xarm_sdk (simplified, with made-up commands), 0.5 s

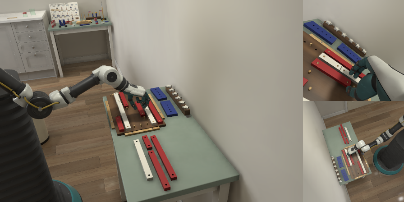R 608 -306 67, 9 -2 -100, 96 -25 10, 27, tips 15 26 125, 24 68 125, 6 68 126, -10 40 60, -22 40 54. Base. Camera 151 -1215 663, 44 75 -49, 85 -52 -4
arm.set_servo_cartesian([608.1, -305.6, 67.0, 174.5, -0.3, 75.3])
arm.set_gripper_position(241)
arm.move_thumb(14.6, 25.9, 124.6)
arm.move_index(24.1, 68.2, 125.5)
arm.move_middle(6.1, 68.1, 125.7)
arm.move_ring(-9.7, 40.0, 60.4)
arm.move_little(-21.8, 39.9, 54.0)
base.move(0.0, 0.0, 0.0)

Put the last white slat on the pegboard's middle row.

arm.set_servo_cartesian([550.4, -416.3, 66.4, 174.1, -0.2, 74.8])
arm.set_gripper_position(239)
arm.move_thumb(14.5, 26.1, 124.2)
arm.move_index(24.1, 67.6, 125.4)
arm.move_middle(6.2, 68.3, 125.6)
arm.move_ring(-9.7, 40.0, 64.6)
arm.move_little(-21.6, 38.7, 59.4)
base.move(-0.1, -0.2, 0.0)
